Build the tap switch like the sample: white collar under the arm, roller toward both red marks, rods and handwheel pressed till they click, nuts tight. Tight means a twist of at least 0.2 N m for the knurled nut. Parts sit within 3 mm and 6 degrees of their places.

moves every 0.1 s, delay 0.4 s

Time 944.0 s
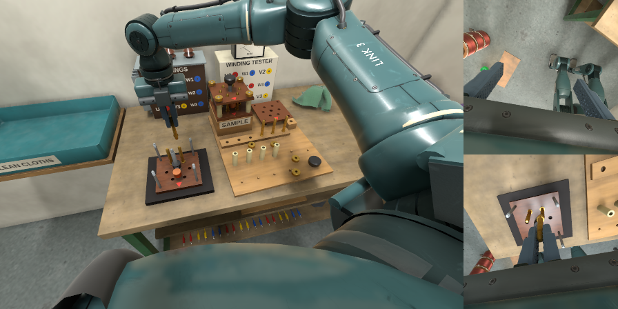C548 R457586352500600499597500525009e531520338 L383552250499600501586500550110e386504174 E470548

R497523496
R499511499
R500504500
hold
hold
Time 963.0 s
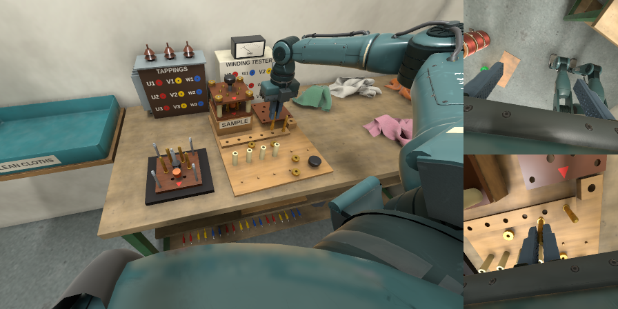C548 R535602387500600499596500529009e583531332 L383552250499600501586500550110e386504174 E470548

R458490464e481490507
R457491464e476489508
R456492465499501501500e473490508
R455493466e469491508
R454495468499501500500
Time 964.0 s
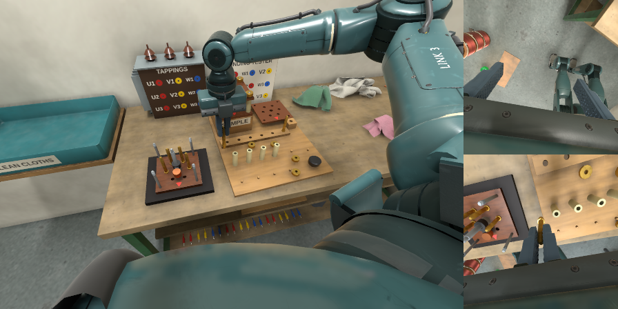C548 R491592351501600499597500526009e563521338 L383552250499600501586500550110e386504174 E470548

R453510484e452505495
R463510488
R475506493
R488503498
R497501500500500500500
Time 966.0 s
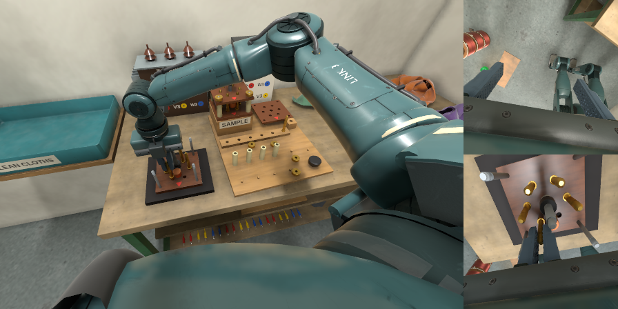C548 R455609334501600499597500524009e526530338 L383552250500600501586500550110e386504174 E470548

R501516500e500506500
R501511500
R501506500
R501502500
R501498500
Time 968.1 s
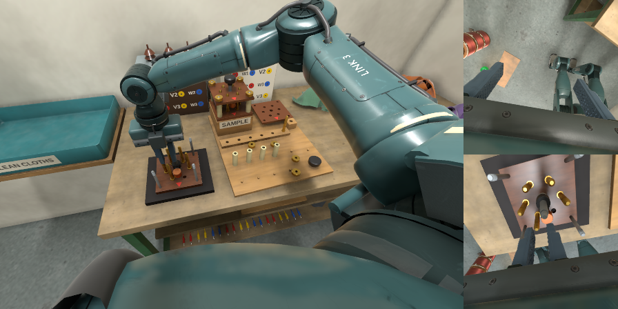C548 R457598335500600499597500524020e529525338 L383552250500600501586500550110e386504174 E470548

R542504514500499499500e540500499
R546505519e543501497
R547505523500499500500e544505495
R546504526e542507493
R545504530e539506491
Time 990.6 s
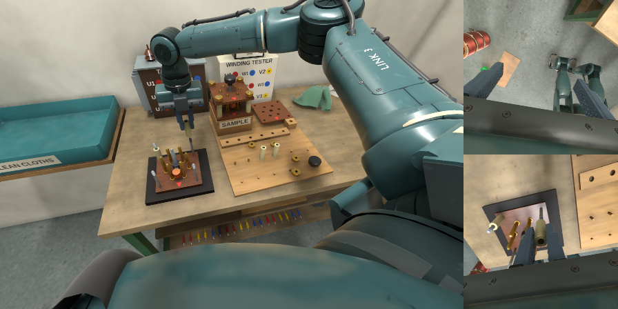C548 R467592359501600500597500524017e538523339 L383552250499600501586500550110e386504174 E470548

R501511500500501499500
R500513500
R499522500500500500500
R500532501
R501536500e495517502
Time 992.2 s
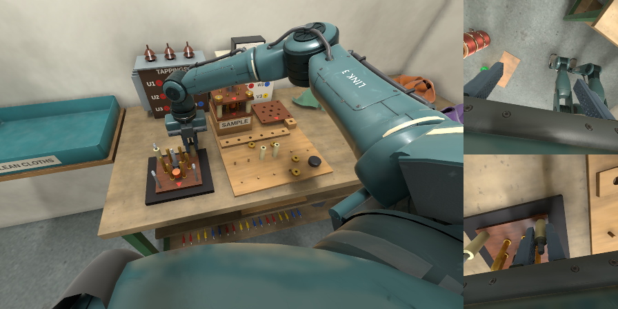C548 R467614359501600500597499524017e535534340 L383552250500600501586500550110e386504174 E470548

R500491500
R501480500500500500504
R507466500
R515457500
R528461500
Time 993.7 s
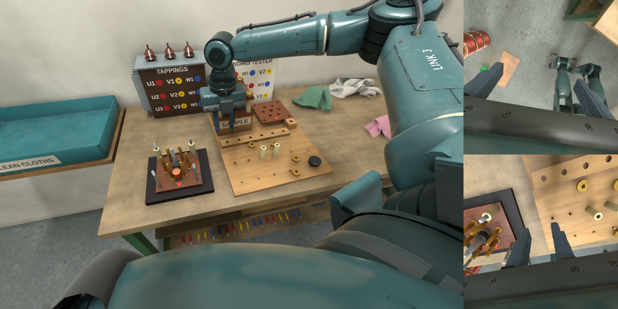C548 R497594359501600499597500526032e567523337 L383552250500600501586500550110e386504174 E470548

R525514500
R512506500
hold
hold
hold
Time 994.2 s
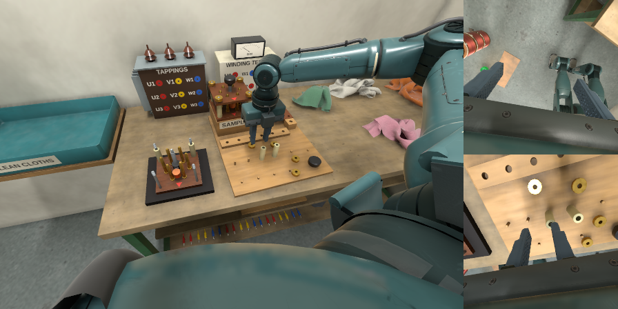C548 R522606359500600499596500528032e587530330 L383552250499600501586500550110e386504174 E470548

hold
R500510500
R500520500
R500525500
R499523501
R499515500
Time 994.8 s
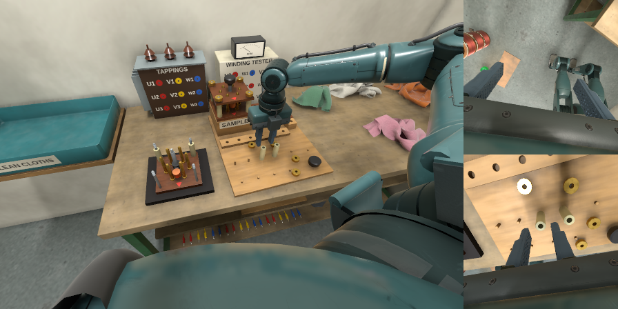C548 R525607359500600499596500528032e590530328 L383552250500600501586500550110e386504174 E470548

R500507500
hold
hold
R500500500500499500468
hold
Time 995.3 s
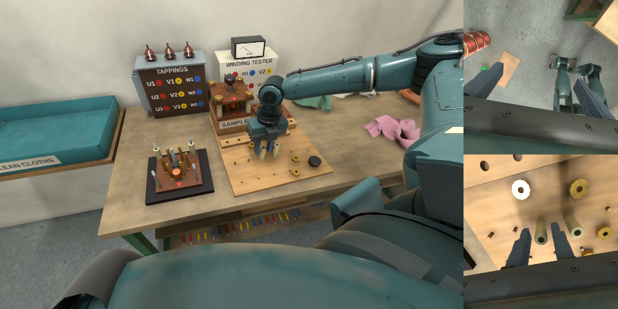C548 R525618359500600499596500528032e587533330 L383552250499600501586500550110e386504174 E470548

R500500500500500500500
hold
hold
hold
hold
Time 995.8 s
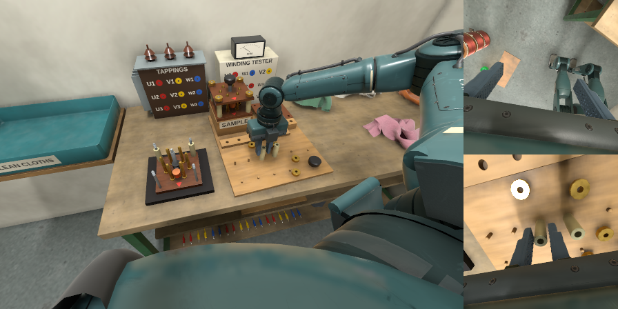C548 R525618359500600499596500529024e588534330 L383552250499600501586500550110e386504174 E470548

hold
R500492500
R499481500
R495466498
R490456495e501486498
R478457491e490483504
R465464486e479482510
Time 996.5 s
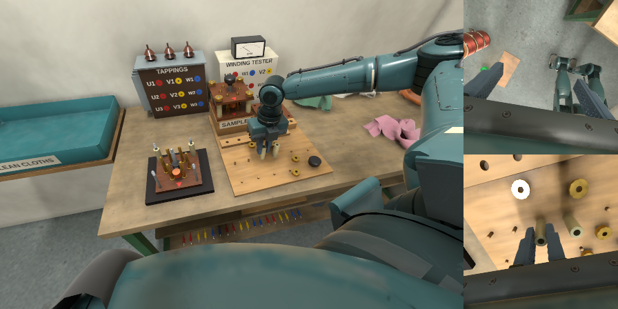C548 R525616359500600499596500528017e588533330 L383552250500600501586500550110e386504174 E470548

R455474482500501500500e470484514
R451481480e465486515
R450487479500501500500e460488515
R450489479e457488513
R449491479499501500500e454491511
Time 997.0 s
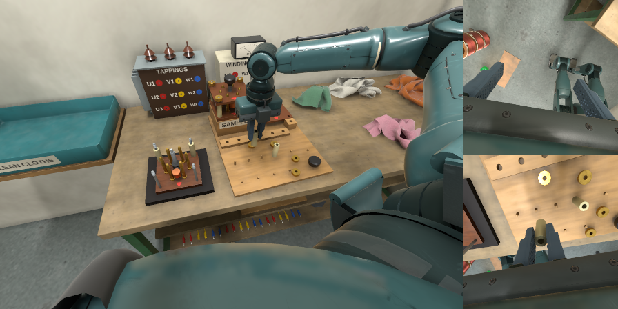C548 R514596355501600499596500528017e585526331 L383552250500600501586500550110e386504174 E470548

R448493479e452492508
R448496479500501501500e451493505
R448498479501501501500
R449501479500501500500
R449504479500501500500
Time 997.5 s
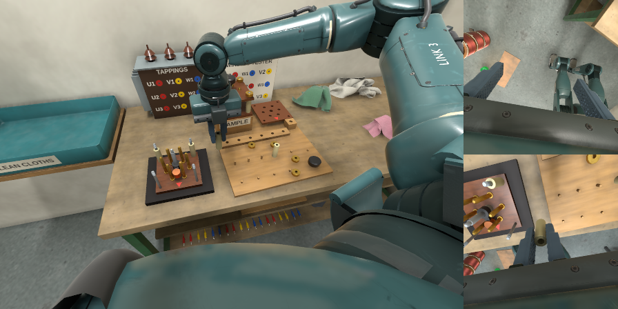C548 R488590344501600499596499526017e563520338 L383552250499600501586500550110e386504174 E470548

R450506479e449502493
R453507480500501501500
R464506485
R476504491
R489501496
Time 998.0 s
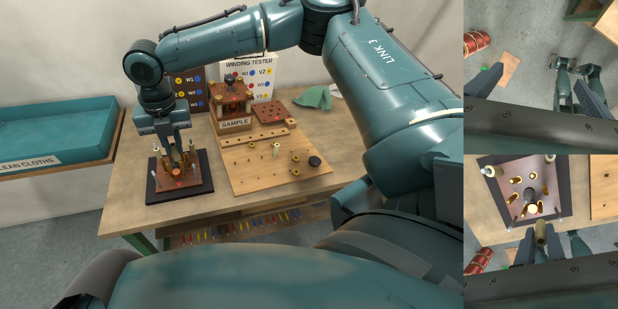C548 R461590332502600499597499524017e536519338 L383552250499600501586500550110e386504174 E470548

hold
hold
hold
hold
hold
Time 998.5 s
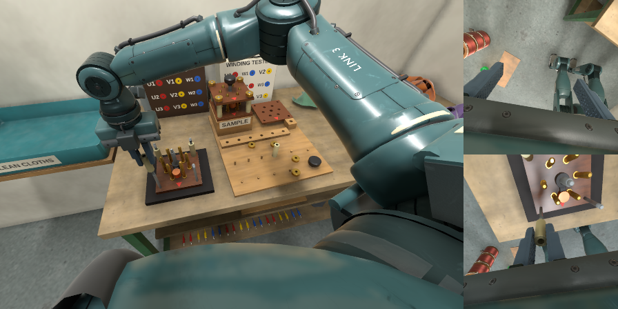C548 R447592326501600499597499524017e520521334 L383552250499600501586500550110e386504174 E470548

R500504501
R500508502
R501511501
R500513500
R500523499
R500532500e497514501
R500536500e494516500
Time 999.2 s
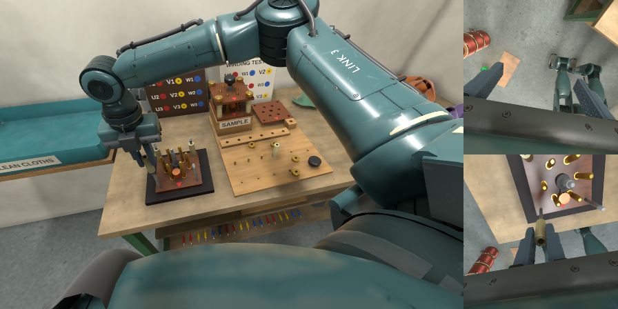C548 R447594327501600499597499524017e520522335 L383552250500600501586500550110e386504174 E470548

R500533500e495516500
R500525500e497512500
R500514500e498507500
R500507500
hold
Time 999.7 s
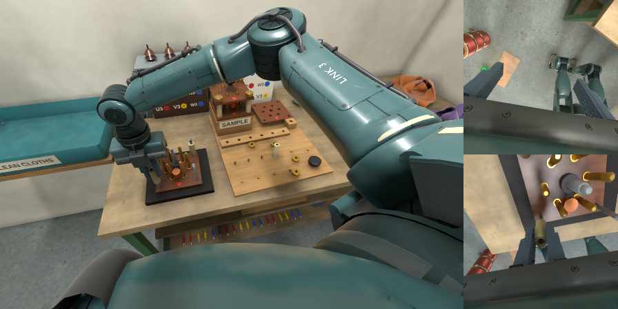C548 R447608327501600499597499524017e518528335 L383552250500600501586500550110e386504174 E470548

hold
hold
R500500500500500500511
hold
hold
hold
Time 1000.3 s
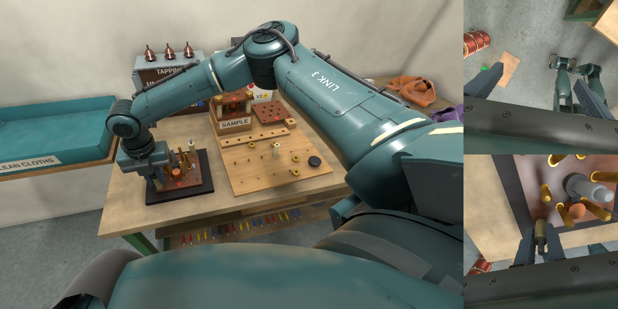C548 R447614327501600499597500524017e517532335 L383552250500600501586500550110e386504174 E470548

R500495500
R500488500
R503476501
R507463502
R515457506500500500504
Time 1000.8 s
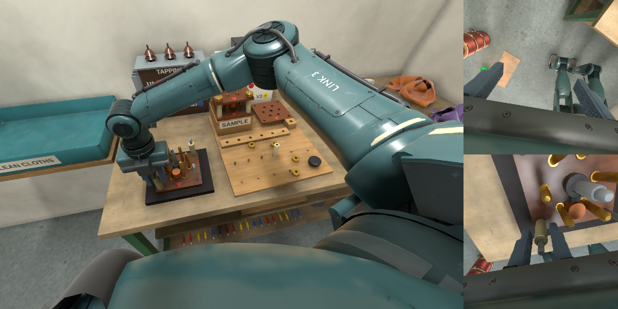C548 R447614327501600499597500524028e517532335 L383552250500600501586500550110e386504174 E470548

R526461510e531475505
R533472513
R533483513
R534492513499499500500
R539495516
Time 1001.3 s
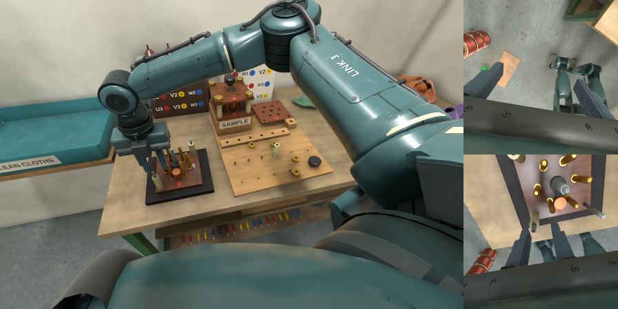C548 R452598328500600499597500524032e522525336 L383552250500600501586500550110e386504174 E470548

R545498518e545499502
R549502519e547499499
R549506519500499499500
R548511519
R548513520500499500500
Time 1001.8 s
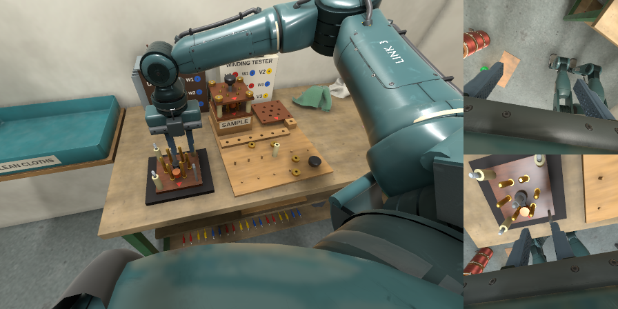C548 R471591336500600499597500525032e542519339 L383552250500600501586500550110e386504174 E470548

R549514519500499500500
R549515519e540510488
R548515519501499499500e537508486
R548514519e537511484
R548514519e534512483
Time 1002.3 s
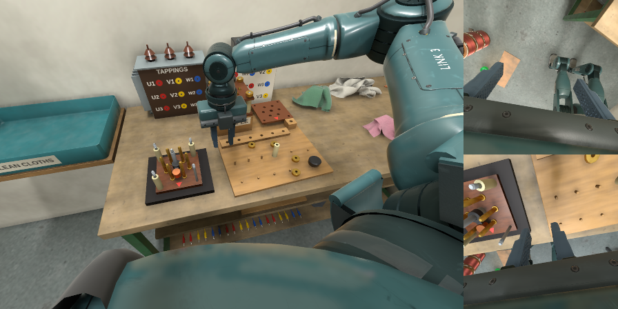C548 R496596346500600499597501526032e566522337 L383552250500600501586500550110e386504174 E470548

R548514519500499500500e532512482
R546513518e526509483
R539511516e520508486
R528508512
R516505506500500499500
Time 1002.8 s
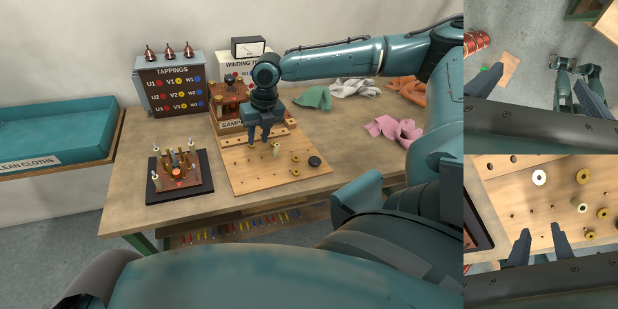C548 R521603357500600499596500527032e587528330 L383552250500600501586500550110e386504174 E470548

R506502502
hold
hold
hold
R500509500
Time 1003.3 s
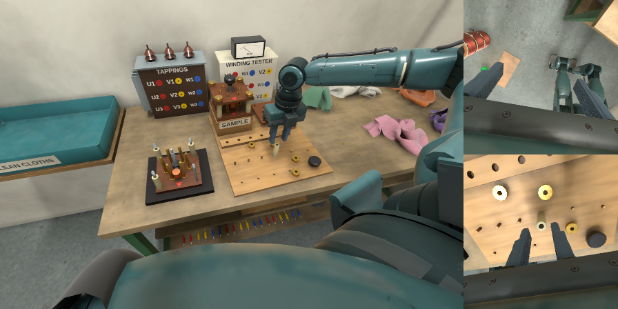C548 R537608363500600499596500528032e597532323 L383552250499600501586500550110e386504174 E470548

R500519500
R500525501
R500523501
R500516500
R500508500
hold
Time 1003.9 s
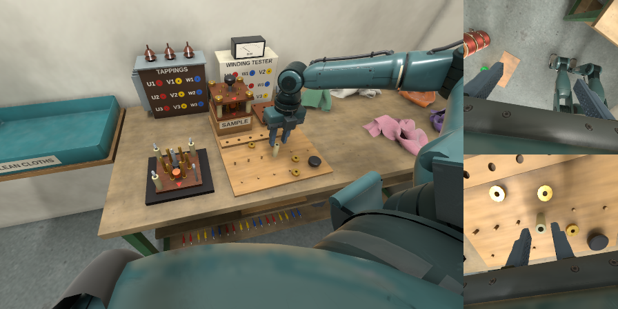C548 R537611363501600499596500528032e596533324 L383552250500600501586500550110e386504174 E470548

R500500500
R500500500500500500468
hold
R500500500
hold
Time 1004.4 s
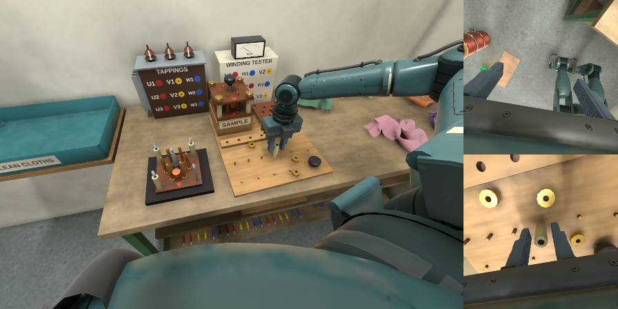C548 R537618363500600499596500528032e594535325 L383552250499600501586500550110e386504174 E470548

hold
hold
hold
hold
R500491500
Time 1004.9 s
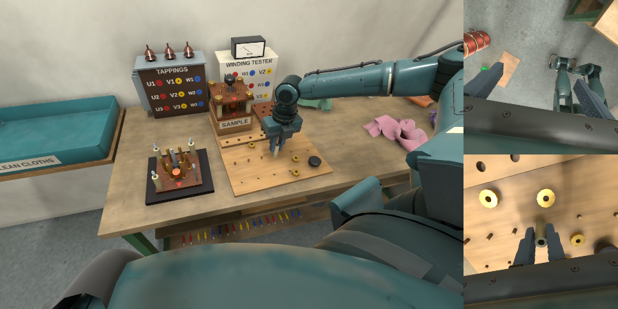C548 R537618363500600499596500528017e594535325 L383552250499600501586500550110e386504174 E470548

R499481499
R495466498
R489458495e501488498
R476460489e493485504
R463470482e484486511
R454481479500501500500e474488517
R450487478e468487519
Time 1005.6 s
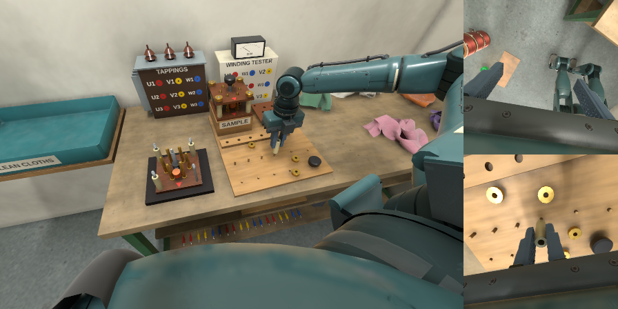C548 R536611362500600499596500528017e596533324 L383552250499600501586500550110e386504174 E470548

R450491477500501500500e463487519
R450491477500501501500e461487517
R450491477500502501500
R449490477
R449491477499501500500
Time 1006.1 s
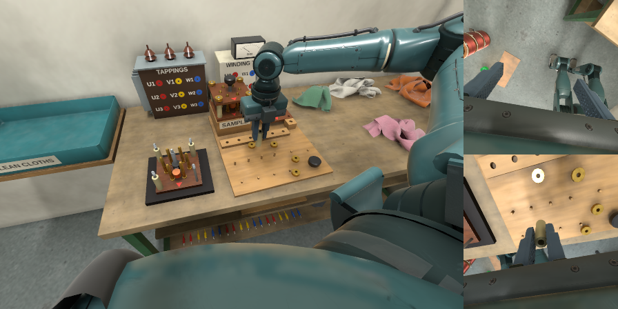C548 R517597354501600499596499527017e586526330 L383552250499600501586500550110e386504174 E470548

R450491477499501500500e453490508
R455493479e456489504
R460495482
R473502488500501501500
R487509494
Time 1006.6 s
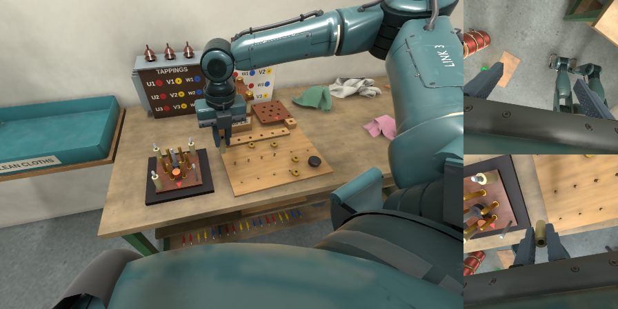C548 R491592341501600499597499525017e564520338 L383552250499600501586500550110e386504174 E470548

R496508499
R499504500
hold
hold
R500505500
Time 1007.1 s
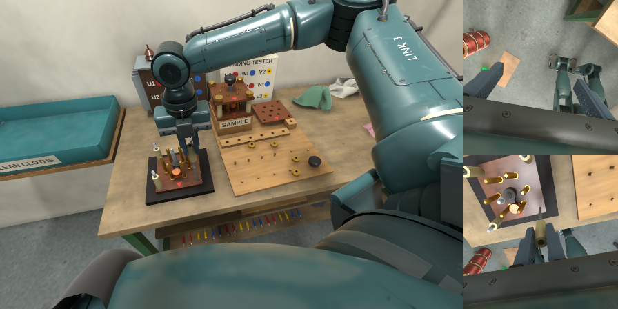C548 R474591333501600499597500523017e547518339 L383552250499600501586500550110e386504174 E470548

R500509500500500499500
R500511500
R500512501
R500522500
R500532500
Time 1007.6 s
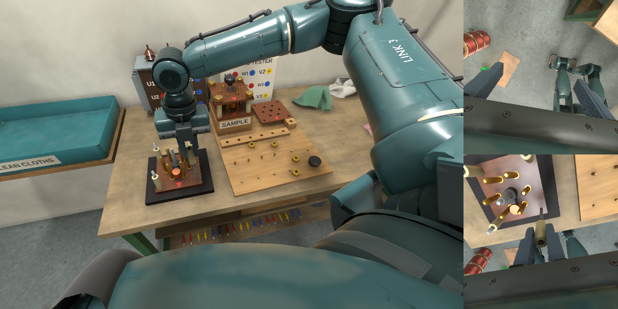C548 R473594333500600499597500524017e546519339 L383552250499600501586500550110e386504174 E470548

R500536500
R500534500e493514502
R500525500
R500516500
R500507500
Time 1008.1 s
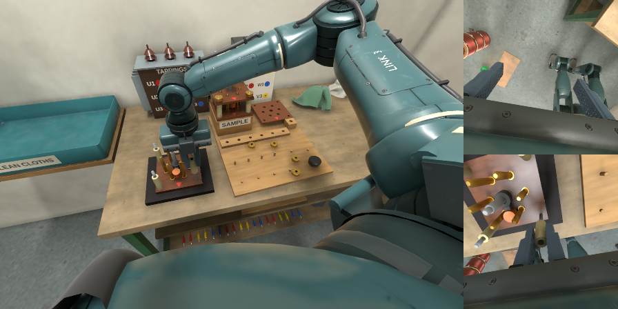C548 R473605333501600499597499523017e544524340 L383552250500600501586500550110e386504174 E470548

hold
hold
R500501500500500500511
hold
hold
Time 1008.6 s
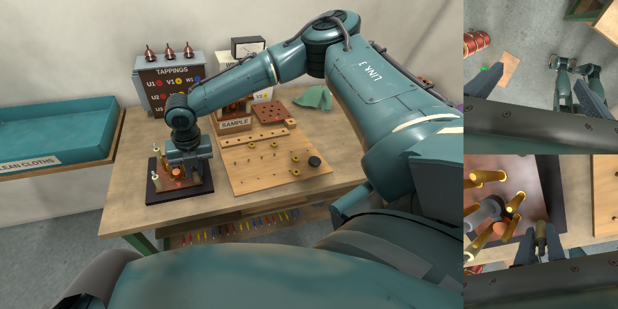C548 R473615333501600499597499524017e541529341 L383552250500600501586500550110e386504174 E470548

hold
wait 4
R500495500
R500486500
R503473503500500500540
R509461507500500500540
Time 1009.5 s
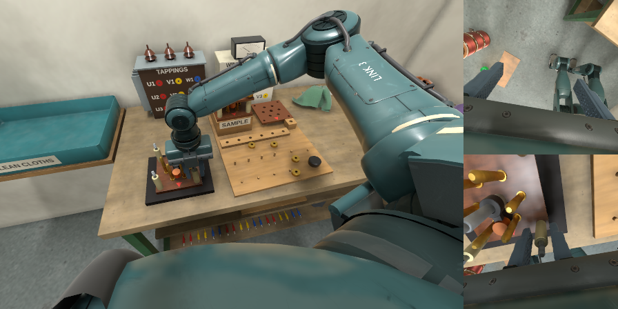C548 R473615333501600499597499523028e541530341 L383552250500600501586500550110e386504174 E470548

R517461514502497499540e521478496
R526473522507492496540
R531487527510489494536
R531496527510487493500
R529501525511487493500
